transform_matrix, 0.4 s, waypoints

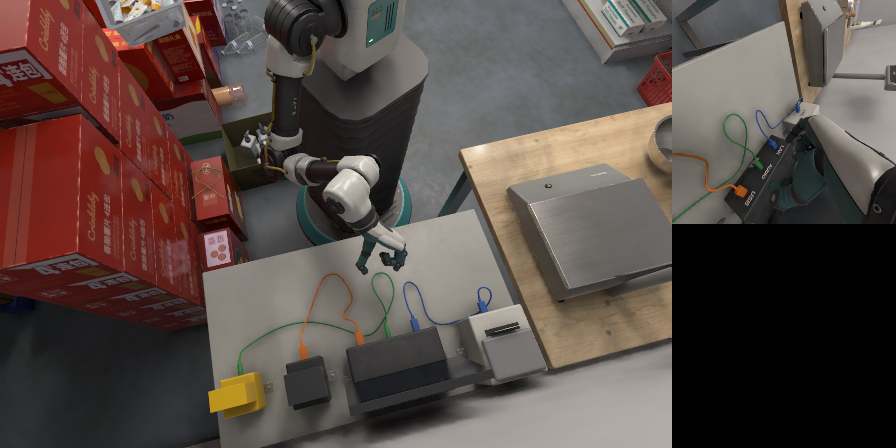R 456 -310 1009, 49 -49 -72, 47 85 -26, 41, tips 15 8 117, 15 85 118, 7 43 75, -10 40 66, -22 40 59. Base. Camera 578 -508 1844, -31 21 -93, 62 79 -3
matrix: -0.736 0.466 0.491 0.456 0.209 0.846 -0.490 -0.310 -0.644 -0.258 -0.721 1.009; gripper: 0.041; thumb: 0.015 0.008 0.117; index: 0.015 0.085 0.118; middle: 0.007 0.043 0.075; ring: -0.010 0.040 0.066; little: -0.022 0.040 0.059
base: 0.000 0.000 0.000

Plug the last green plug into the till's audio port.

matrix: -0.735 0.467 0.491 0.450 0.209 0.846 -0.491 -0.308 -0.645 -0.258 -0.719 1.013; thumb: 0.015 0.009 0.117; little: -0.021 0.040 0.059
